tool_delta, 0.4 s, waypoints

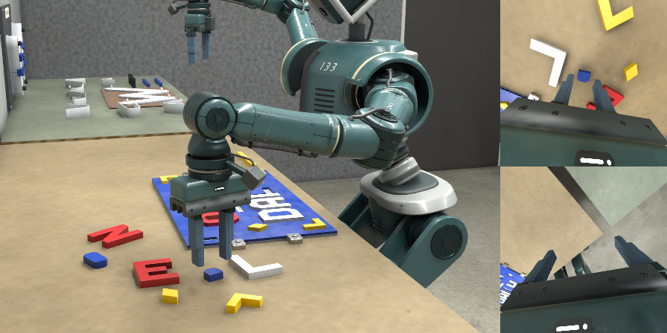R -146 192 2024, 0 100 0, 25 0 97, 110. L -58 383 978, 0 100 0, -82 0 -58, 37. Base. Camera 422, 0 25 97, 100 0 0

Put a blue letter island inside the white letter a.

L501500519500500499500
